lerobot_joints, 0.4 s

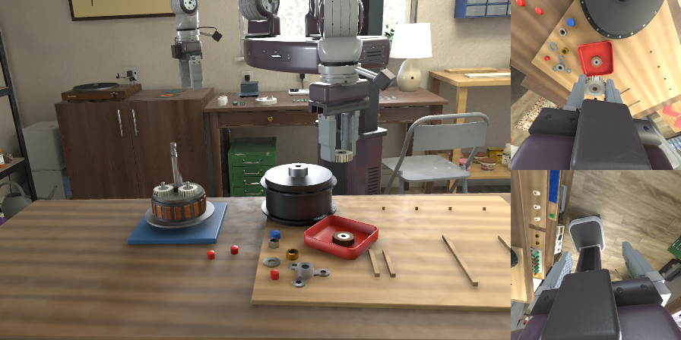R joints -9 7 36 122 0 16 9, 317 -148 247, 0 0 -100, 0 -100 0, 94. L joints 56 20 50 83 0 27 -141, 268 494 189, 0 0 -100, -100 -8 0, 37. Torso joints 867. Base. Camera 726 1093 412, -41 -85 -32, -89 45 -4
{"right_j1.pos": -8.9, "right_j2.pos": 6.7, "right_j3.pos": 35.7, "right_j4.pos": 121.5, "right_j5.pos": -0.2, "right_j6.pos": 16.1, "right_j7.pos": 9.2, "right_grip.pos": 100, "left_j1.pos": 55.6, "left_j2.pos": 20.4, "left_j3.pos": 49.9, "left_j4.pos": 83.3, "left_j5.pos": -0.4, "left_j6.pos": 26.6, "left_j7.pos": -140.8, "left_grip.pos": 39, "t1.pos": 867.0, "forward.pos": 0.0, "left.pos": 0.0, "turn_left.pos": 0.0}

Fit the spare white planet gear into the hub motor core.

{"right_j1.pos": -8.9, "right_j2.pos": 6.7, "right_j3.pos": 35.7, "right_j4.pos": 121.6, "right_j5.pos": 0.0, "right_j6.pos": 16.1, "right_j7.pos": 8.9, "right_grip.pos": 100, "left_j1.pos": 39.2, "left_j2.pos": 14.1, "left_j3.pos": 49.7, "left_j4.pos": 88.9, "left_j5.pos": 0.2, "left_j6.pos": 27.9, "left_j7.pos": -131.7, "left_grip.pos": 0, "t1.pos": 867.0, "forward.pos": 0.0, "left.pos": 0.0, "turn_left.pos": 0.0}
